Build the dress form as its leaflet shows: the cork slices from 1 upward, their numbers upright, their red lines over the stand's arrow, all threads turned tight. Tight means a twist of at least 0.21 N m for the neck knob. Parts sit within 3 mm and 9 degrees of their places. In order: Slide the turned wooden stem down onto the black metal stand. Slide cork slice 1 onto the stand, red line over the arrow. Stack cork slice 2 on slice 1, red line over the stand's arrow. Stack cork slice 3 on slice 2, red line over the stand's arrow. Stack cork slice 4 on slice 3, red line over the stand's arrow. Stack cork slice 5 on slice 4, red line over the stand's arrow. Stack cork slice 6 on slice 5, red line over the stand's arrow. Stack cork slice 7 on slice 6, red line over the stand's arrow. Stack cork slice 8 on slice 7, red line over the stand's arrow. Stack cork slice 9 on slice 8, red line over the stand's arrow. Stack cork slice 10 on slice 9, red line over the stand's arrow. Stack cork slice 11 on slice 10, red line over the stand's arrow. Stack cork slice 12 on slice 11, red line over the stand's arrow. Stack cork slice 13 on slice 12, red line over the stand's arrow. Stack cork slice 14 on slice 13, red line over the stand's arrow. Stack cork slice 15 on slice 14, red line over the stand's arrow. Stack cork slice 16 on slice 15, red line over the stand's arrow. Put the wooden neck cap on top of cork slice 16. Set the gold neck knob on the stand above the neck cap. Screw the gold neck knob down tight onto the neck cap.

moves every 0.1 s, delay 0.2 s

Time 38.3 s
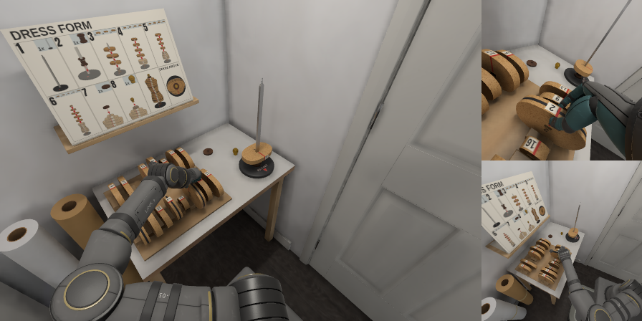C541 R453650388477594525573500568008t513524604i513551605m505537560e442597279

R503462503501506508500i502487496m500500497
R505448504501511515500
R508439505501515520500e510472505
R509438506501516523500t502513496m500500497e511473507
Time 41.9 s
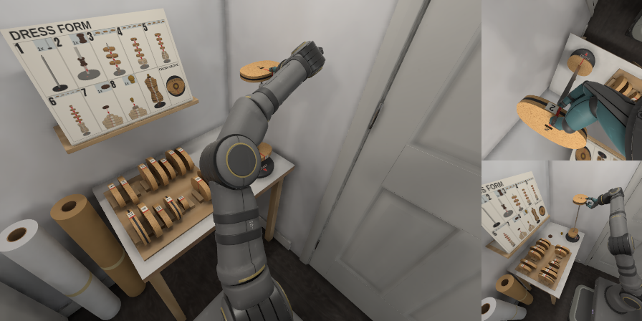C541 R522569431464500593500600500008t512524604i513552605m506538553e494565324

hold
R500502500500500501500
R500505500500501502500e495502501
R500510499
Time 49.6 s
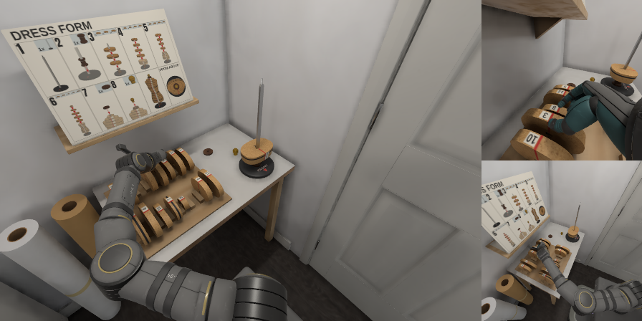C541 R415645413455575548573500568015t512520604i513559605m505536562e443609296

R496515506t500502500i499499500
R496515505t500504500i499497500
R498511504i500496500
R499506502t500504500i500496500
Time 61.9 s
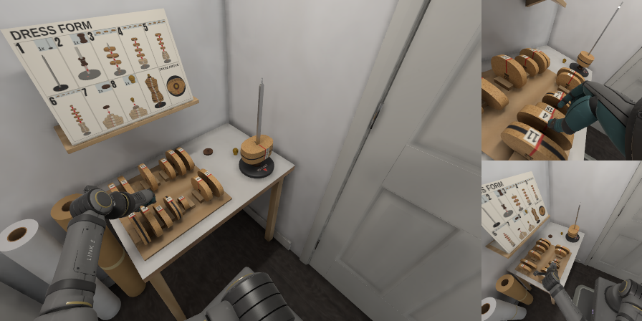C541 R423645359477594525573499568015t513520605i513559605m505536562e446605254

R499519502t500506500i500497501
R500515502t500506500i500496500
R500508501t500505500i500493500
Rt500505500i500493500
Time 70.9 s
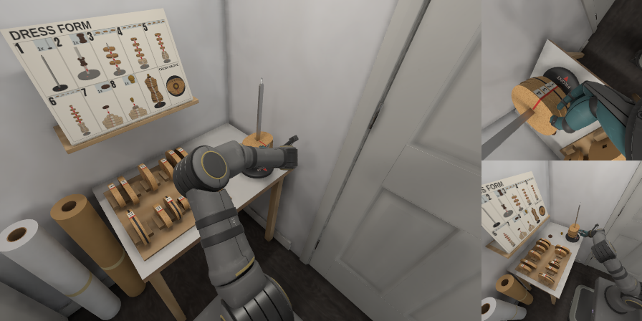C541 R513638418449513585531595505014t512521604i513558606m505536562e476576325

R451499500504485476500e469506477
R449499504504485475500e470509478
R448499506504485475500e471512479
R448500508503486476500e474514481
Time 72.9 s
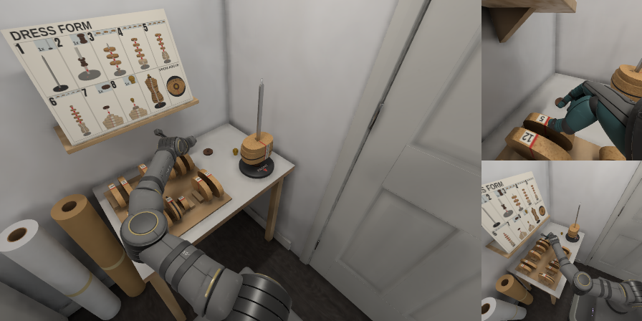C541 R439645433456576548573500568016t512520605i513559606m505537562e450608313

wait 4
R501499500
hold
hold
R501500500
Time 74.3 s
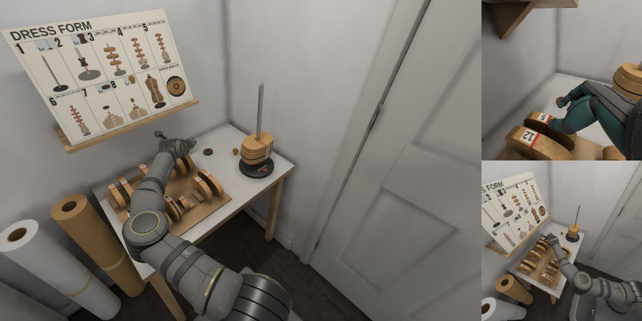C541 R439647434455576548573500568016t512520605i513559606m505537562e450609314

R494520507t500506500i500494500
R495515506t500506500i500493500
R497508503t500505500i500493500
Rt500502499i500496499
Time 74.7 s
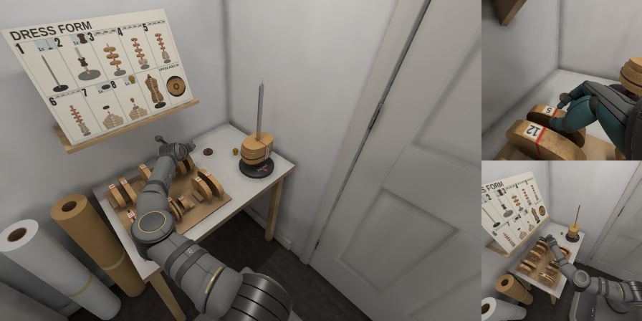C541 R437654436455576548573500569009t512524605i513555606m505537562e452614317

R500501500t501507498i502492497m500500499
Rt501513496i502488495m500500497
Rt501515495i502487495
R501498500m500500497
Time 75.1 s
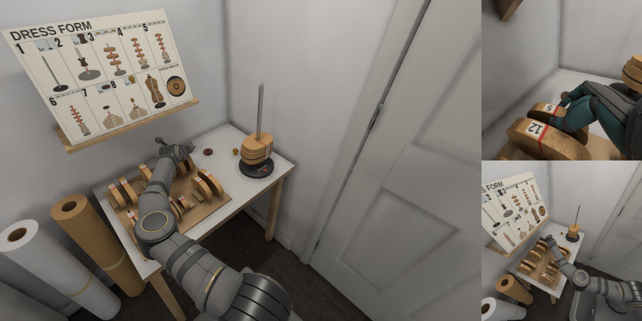C541 R436655437455575548573500569008t513524605i513552605m505537561e453614318

R501491500499500501500m500500497
R502481500500502502500
R509471499500506508500m500500497
R517466498501511515500e496481494
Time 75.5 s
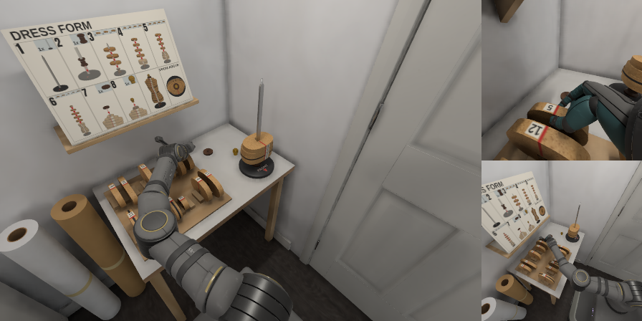C541 R437653437455575548573501568007t512525604i513552605m505537558e453613318

R524463497501515521500e496478492
R527462497502516523500m500500498e497478492
R530460497502517523500
R534460497501517523500
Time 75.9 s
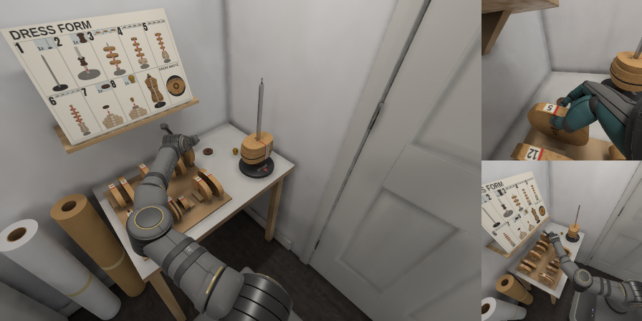C541 R444639436447563557581518556007t512525604i513552605m505537555e451605315

R537457496501517523500t502513496m500501498
R539456496501517524500
R542454496501517523500e508473497
R545453496501517523500e510474499
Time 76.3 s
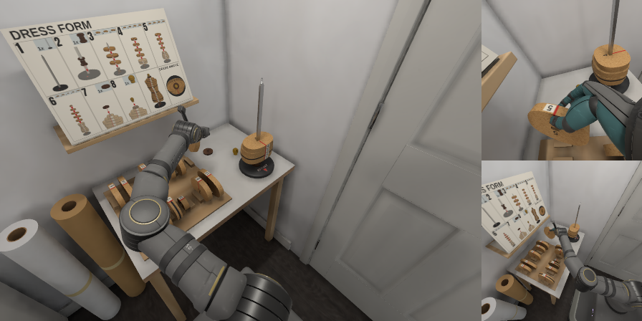C541 R456623435444546569582541539007t512525604i513553605m505538553e453594313

R546453496501517523500e512475500
R546453495502517524500e514474500
R545452496502517524500e516476503
R545452496501517523500
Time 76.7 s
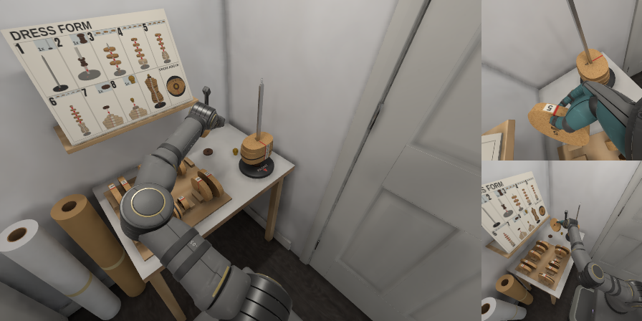C541 R473606434449529581573565522007t512525604i513553605m505538552e457584313

R544452496501517523500
R545452496501517523500
R545452496502517523500
R545451496502517523500e526484510
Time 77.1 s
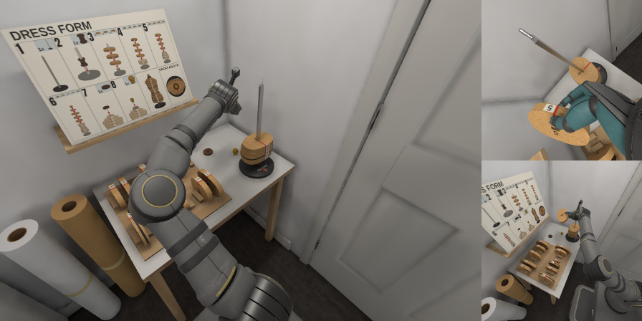C541 R490588433462515591554584509007t512525604i513553605m505538552e464576315

R544452496502517523500e528486511
R543454496502517524500e529488512
R543466497502516524500
R541482497501516523500
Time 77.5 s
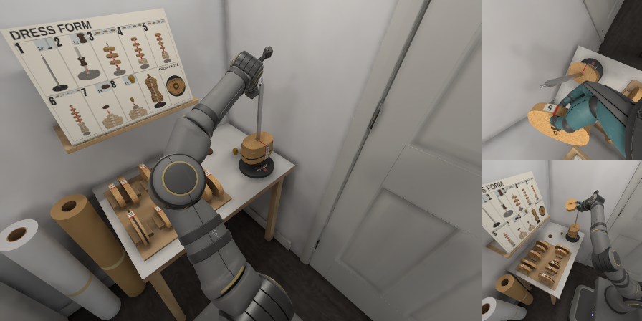C541 R506570432480504598528596502007t512525604i513553605m505538552e474570318

R533501498501514519500
R524513499501511515500
R514513499
R506507500
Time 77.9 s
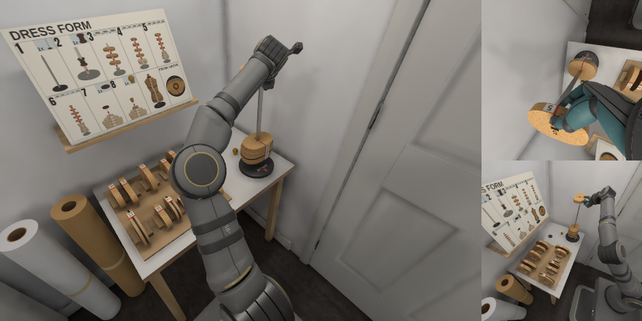C541 R520568431497500600503600500007t512525604i513553605m505538552e480568321

R501501500500501501500
hold
hold
hold
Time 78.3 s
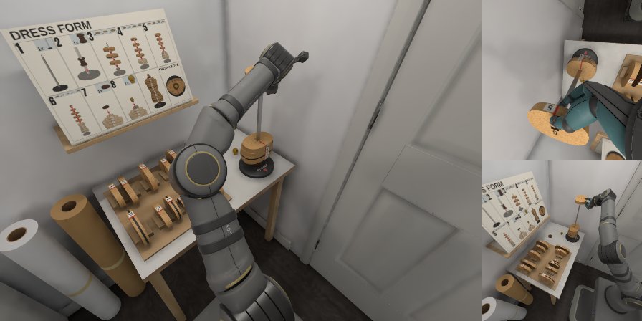C541 R521569431500499600500600501007t512525604i513553605m505538552e480568321

hold
hold
R499500500
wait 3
R499504500499502501500
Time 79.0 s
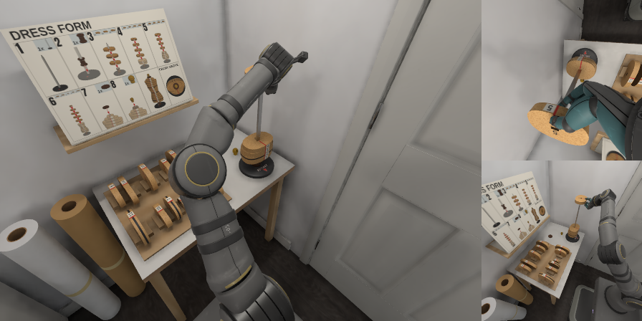C541 R521569431500499600500600501007t512525604i513553605m505538552e480568321

R498509499499503502500
R498515499499503502500
R499519499
R500520500
R500518500t502510497i501490497e493505501
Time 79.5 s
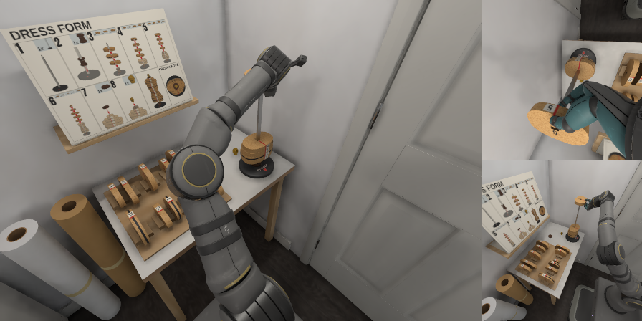C541 R521573431503500600498600500007t512525604i513553605m505538552e477569320

R500513500t501504499i501497499
R500510500t500499500i500501500
R502508499500495500500t500499500i500501500
R503508499500490500500t500498500i500501500
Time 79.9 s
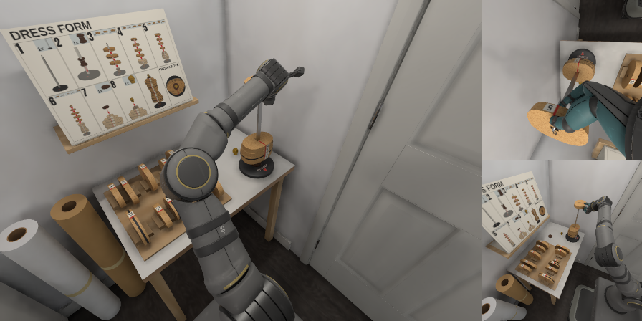C541 R521579431503501600498600499009t513525604i513554605m505538552e475571320

R503511499500490500500t500498500i500502500
R501517499t500494500i500506500m500500501
R500531500499497500500t500495500m500499505
R500545500m500498506e494508503
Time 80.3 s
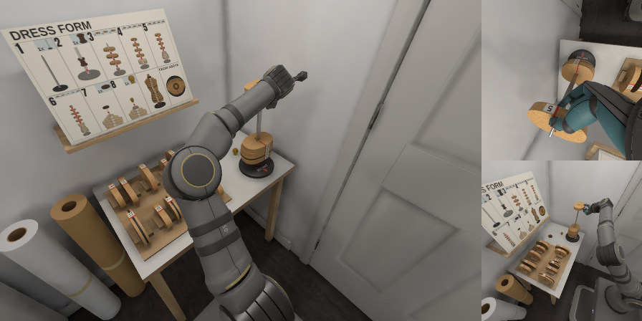C541 R521583430493501600498600499012t512522604i513556605m505538553e478569320

R500557501500498500500m500499506e493511506
R500563500500498500500m500500505e493513508
R500565500500498500500e496514510
R501565499500498500500e497516512
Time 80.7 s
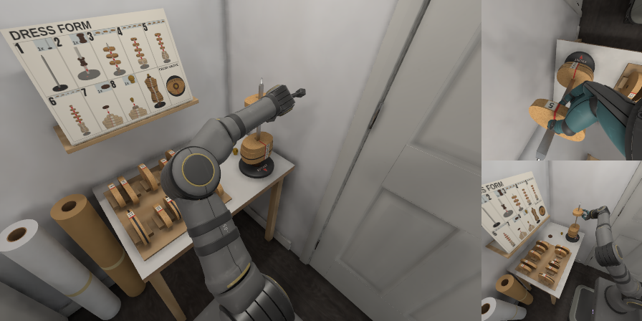C541 R521600430491501600498600499018t512518604i513561605m505536559e476572322

R500561500m500500501e499518513
R500554500e499518513
R500539500499499500500m500500501e500515510
R500523499
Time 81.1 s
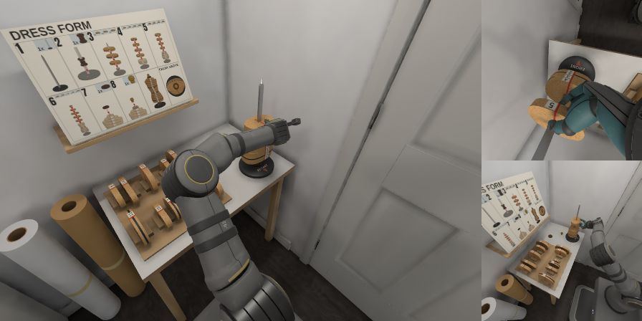C541 R521623430488500599498600499019t512518604i513561605m505537562e475578326

R500510499
R500504500
hold
hold
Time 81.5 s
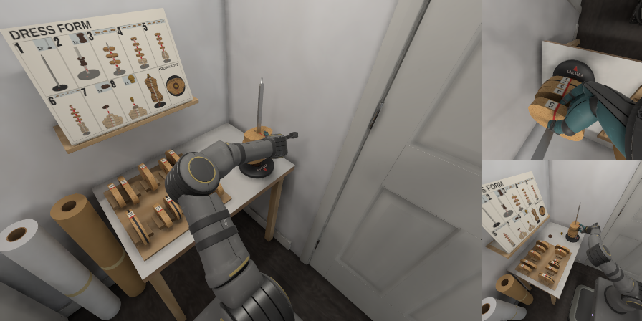C541 R521631430488501599498600499018t512518604i513560605m505537562e475581328

hold
R500500500
R501501499i500502500
R503502497
R504504495i499503500
R505507494
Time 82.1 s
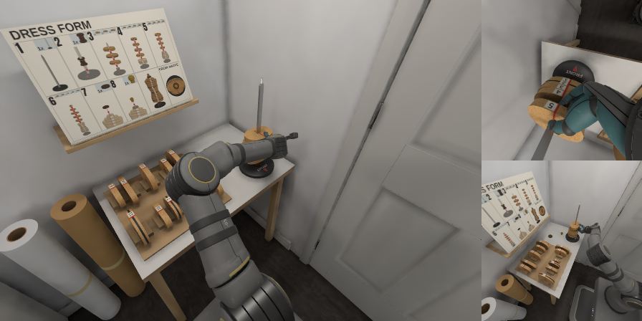C541 R522631430488501599498600499018t512518604i513559605m505537562e475581328

R505508492t501502500i500501500
R502506489500499498500t501504500i501497500
R495501484500496495500t501508499i501493499m500500498
R476499481501492488500t501513497i501487497m500500497e477497482
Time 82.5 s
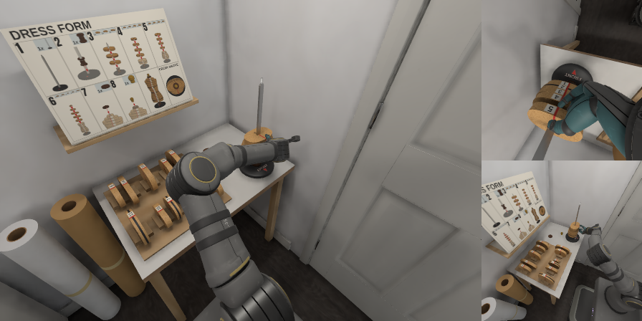C541 R524634427488501599498600499017t513519604i513559605m505537562e475580328

R456501480501488482500t500498500i499502500m500500501e465500473
R439504480500485478500m500500502e458504465
R433505480500484476500t499492502e458506459
R430506479500483475500i500503501e460509455
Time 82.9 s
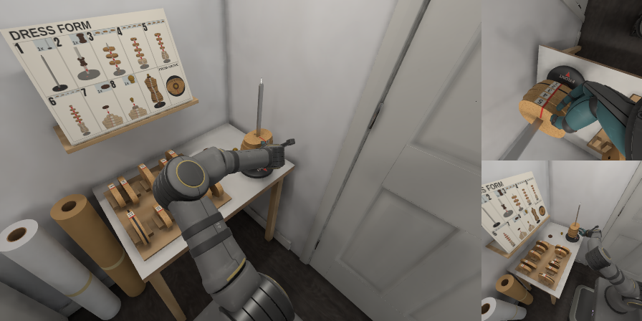C541 R510635419475504597518598500011t513523604i513556605m505537562e465580319

R430506479501483475500e464512453
R430505479500483475500e469513452
R430505480500483476500e475513453
R430504480500483475500e480512454
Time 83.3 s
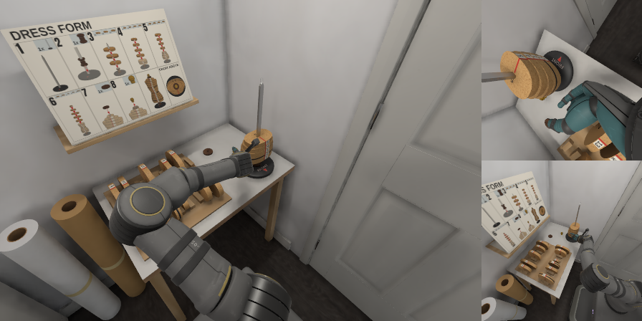C541 R484637411458515589547588508016t512519605i513559606m505537563e451584302

R430505480501483475500e485511456
R429504481501483475500e489511460
R429504481500483476500e491515464
R429504481500483476500e491522468
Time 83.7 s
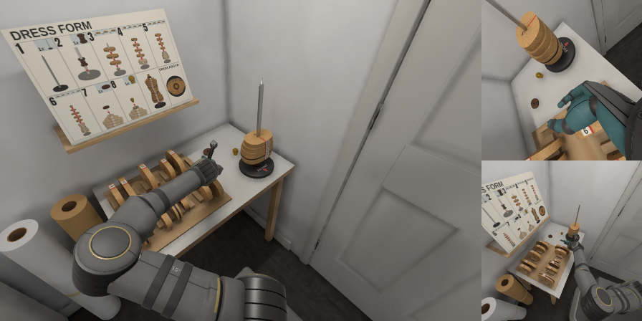C541 R462640404448527581567572519016t512519605i513559606m505537563e445588286

R429504481500483475500e491530471
R429503482500483475500e492535477
R429503482500483475500e494537482
R429503482501483475500e495536491
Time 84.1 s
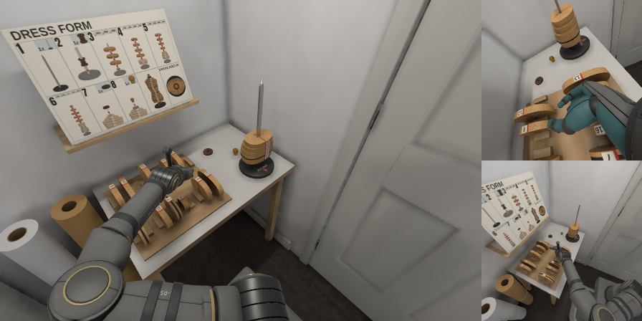C541 R435641397443545569580548536016t512519605i513559606m505537563e442598275

R429504482501483475500e497530498
R429505482500483475500e498526506
R430505482500483476500
R437507486500485479500
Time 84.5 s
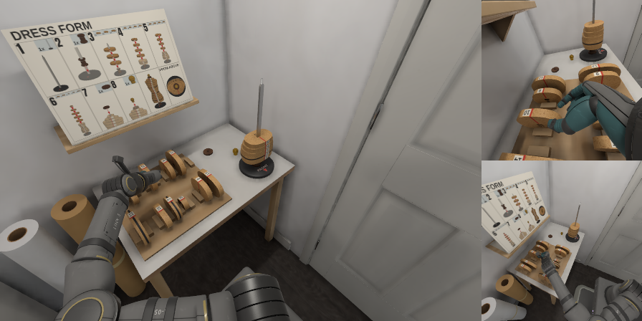C541 R406644388448564556581518555016t512519605i513559606m505537563e441610274

R448511490500487484500
R466515497500492490500
R482516502
R494511504
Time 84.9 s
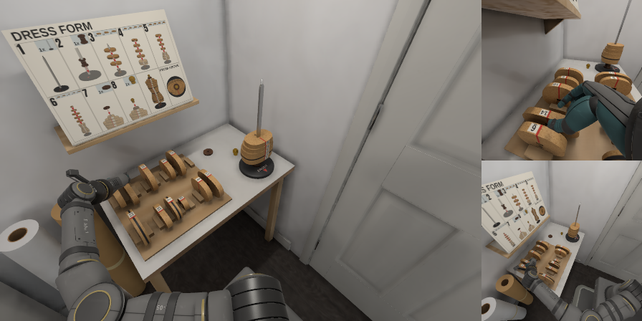C541 R388647384455575549574501567016t512519605i513559606m505537563e441615282

hold
hold
hold
hold
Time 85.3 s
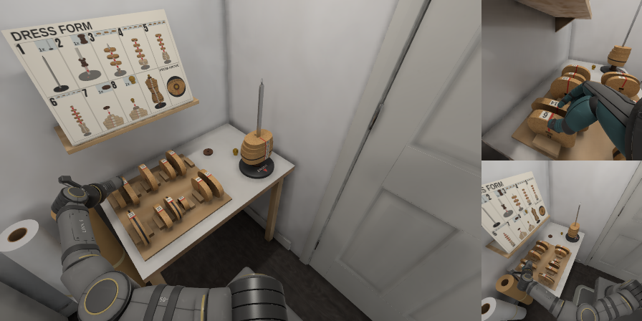C541 R385651384456576548573499568016t512519605i513559606m505537563e441617284

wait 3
R500503502
R499506503500500501500
R498512505
R496515506t500505500i500497500
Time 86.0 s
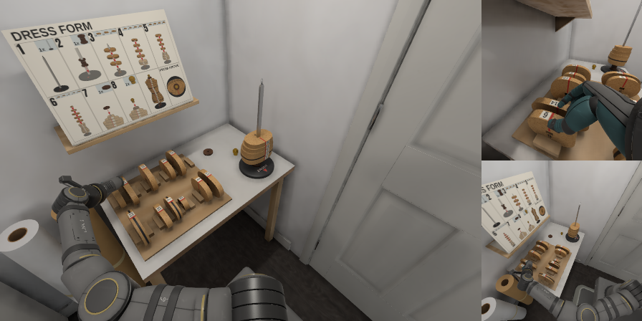C541 R384652385455576548573500568016t512519605i513559606m505537563e441617285

R496514506t500507500i500494500
R497510505t500507500
R499506502t500506500i500494500
Rt500501499i500498499
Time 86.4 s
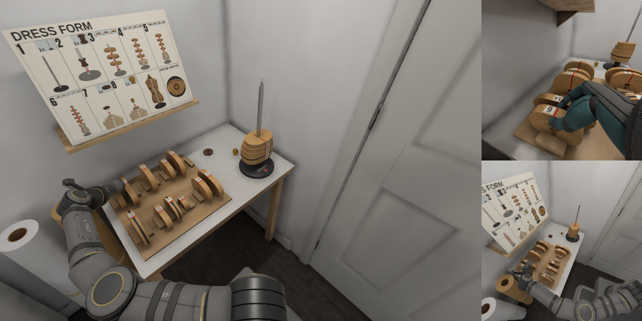C541 R383657386455575548573500568009t513524605i513555606m505537563e442619289

Rt501506498i501493498m500500499
Rt501512496i502488496m500500497
Rt501515496i502487496
R501497501t501514496m500500497
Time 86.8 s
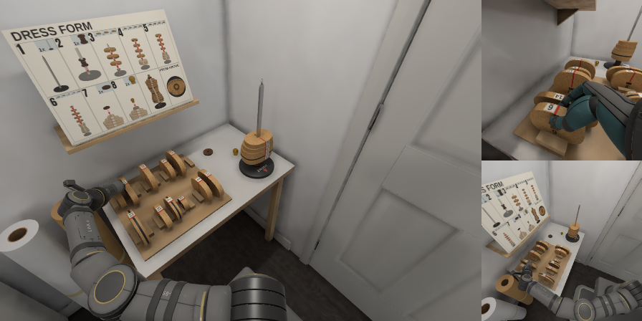C541 R383658387455575548573500568007t513525604i513553605m505537561e442620289

R501489501i502487496m500500497
R502478499500502502500
R507462495500506508500m500500497
R514450491501511515500e497482474
